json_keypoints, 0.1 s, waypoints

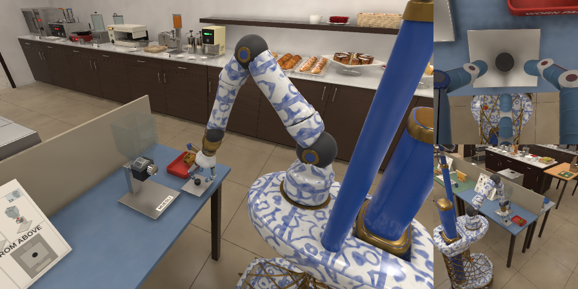R 495 14 76, 30 1 -96, -40 -90 -14, 52, tips 0 -34 146, 30 17 147, -29 17 146. Base. Camera -39 641 761, 49 -69 -54, -81 -58 0
{"arm": {"points": [459.3, 12.5, 190.9, 509.3, 46.8, 81.3, 480.2, -18.5, 71.3], "thumb": [0.0, -34.0, 146.5], "index": [29.5, 17.2, 146.7], "middle": [-29.4, 17.3, 146.3]}, "base": [0.0, 0.0, 0.000]}

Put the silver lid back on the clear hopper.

{"arm": {"points": [459.5, 12.0, 191.2, 509.7, 46.8, 81.7, 480.7, -18.6, 71.5], "thumb": [0.0, -34.1, 146.5], "index": [29.6, 17.2, 146.6], "middle": [-29.4, 17.3, 146.2]}, "base": [0.3, -0.7, 0.000]}
